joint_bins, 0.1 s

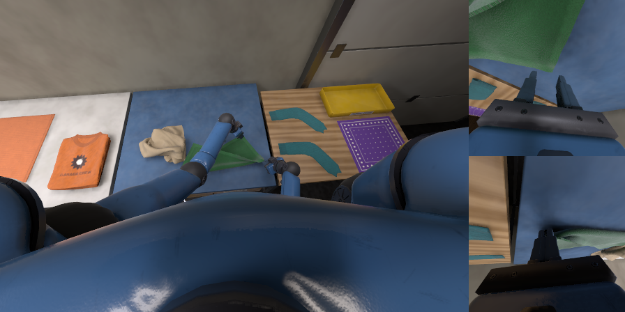R joints 19 -23 105 28 -61 -57, 380 -220 852, 48 27 -83, -49 87 0, 4. L joints -27 27 55 12 -64 -35, 576 -87 875, 20 -32 -93, 85 53 0, 40. Torso joints 803. Base. Head -6 67. Camera 88 -6 1704, 38 -4 -92, -11 -99 0

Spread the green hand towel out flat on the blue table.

128 128 127 128 128 128 0 128 128 127 128 129 128 109 128 128 128 128 128 128
